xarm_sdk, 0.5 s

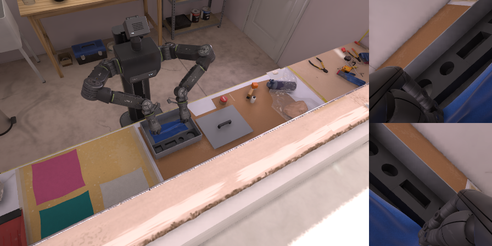R 537 -77 76, 0 5 -100, 100 7 0, 0, tips 13 37 105, 18 41 105, 7 43 108, -10 38 102, -24 40 92. L 535 94 76, -1 -5 -100, -100 6 0, 0, tips 13 -33 105, 18 -38 104, 5 -40 106, -11 -38 102, -24 -40 92. Base. Camera 1214 -343 1248, -47 31 -83, 47 88 7
right.set_servo_cartesian([536.7, -77.4, 76.1, 179.8, -2.9, 93.9])
right.set_gripper_position(0)
right.move_thumb(12.6, 37.0, 105.3)
right.move_index(17.7, 40.9, 105.1)
right.move_middle(6.9, 43.1, 107.7)
right.move_ring(-10.4, 38.2, 102.0)
right.move_little(-23.6, 39.6, 91.8)
left.set_servo_cartesian([535.2, 94.1, 75.8, 179.8, -3.0, -93.3])
left.set_gripper_position(0)
left.move_thumb(13.2, -33.0, 104.9)
left.move_index(17.7, -38.2, 104.1)
left.move_middle(4.7, -39.5, 106.0)
left.move_ring(-10.8, -38.3, 102.4)
left.move_little(-23.5, -39.5, 91.9)
base.move(0.0, 0.0, 0.0)

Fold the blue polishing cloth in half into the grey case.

right.set_servo_cartesian([556.9, -77.0, 46.1, 179.6, -2.9, 93.9])
right.move_thumb(15.6, 62.7, 93.0)
right.move_index(16.3, 27.5, 98.6)
right.move_middle(4.7, 32.0, 101.4)
right.move_ring(-10.4, 39.0, 102.4)
right.move_little(-23.5, 39.6, 91.8)
left.set_servo_cartesian([556.3, 94.7, 46.4, 180.0, -3.0, -93.3])
left.move_thumb(15.5, -57.5, 93.5)
left.move_index(16.0, -27.6, 99.2)
left.move_middle(4.0, -31.5, 101.6)
left.move_ring(-10.7, -38.8, 102.3)
left.move_little(-23.4, -39.5, 91.9)
